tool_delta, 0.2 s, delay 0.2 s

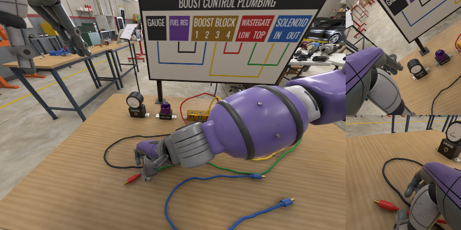R -98 356 169, -33 91 -24, -57 1 82, 14, tips 17 26 107, 17 68 108, 7 43 74, -10 40 66. L -202 48 229, 0 100 0, -10 0 -100, 96, tips 15 12 123, 21 -106 124, 4 -106 125, -13 -107 122. Base. Camera 1228, 0 63 78, 100 0 0

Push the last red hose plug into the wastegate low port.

R518499523499501501501t500499499i500500500m500500500r500500500 L500500500 B500500500
